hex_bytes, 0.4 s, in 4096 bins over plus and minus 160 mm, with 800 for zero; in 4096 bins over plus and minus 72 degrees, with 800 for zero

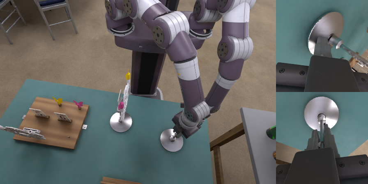R 227 700 241, 0 100 1, -54 -1 84, 15. L 258 803 264, -53 75 -39, -61 -66 -44, 0. Base. Camera 829, 5 84 54, 100 -6 0

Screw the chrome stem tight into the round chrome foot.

7FE8038027FC7F9D1AFFA800800800800800800FF5800800800
